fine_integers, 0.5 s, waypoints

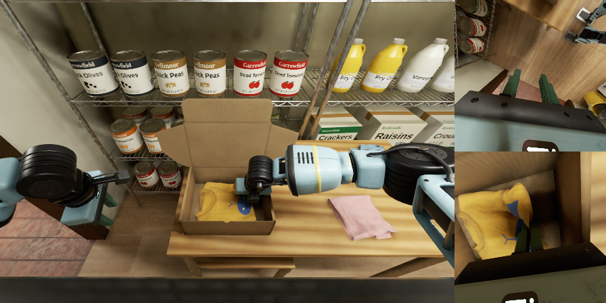R 456 -75 862, 21 7 -97, 2 -100 -7, 5. L 324 311 1003, 14 5 -99, -97 -20 -15, 39. Base. Head 0 44. Camera 105 0 1439, 72 0 -69, 0 -100 0
45601,-7521,86151,-30500,-111,-3244,470,32433,31104,100269,-23347,19049,-1214,3890,0,0,0,14,7676

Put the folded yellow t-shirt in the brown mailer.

45610,-8595,86139,-30510,-113,-3244,2209,32434,31104,100271,-23347,19049,-1215,3890,0,-6,0,14,7666
